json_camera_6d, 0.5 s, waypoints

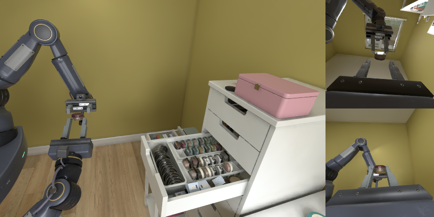R -287 46 595, -13 -79 59, 98 -3 18, 37. L -303 7 642, 32 20 -93, 95 -4 32, 54. Camera 1393, 7 -89 -45
{"right": {"position": [-0.287, 0.046, 0.595], "rotation": [0.129, -0.607, -0.784, 0.983, -0.026, 0.181], "gripper": 0.037}, "left": {"position": [-0.303, 0.007, 0.642], "rotation": [-0.025, 0.979, 0.204, 0.947, -0.042, 0.319], "gripper": 0.054}}

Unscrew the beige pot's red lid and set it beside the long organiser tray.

{"right": {"position": [-0.287, 0.046, 0.595], "rotation": [0.129, -0.607, -0.784, 0.983, -0.025, 0.181], "gripper": 0.000}, "left": {"position": [-0.287, 0.018, 0.595], "rotation": [-0.002, 0.982, 0.190, 0.949, -0.058, 0.310], "gripper": 0.047}}
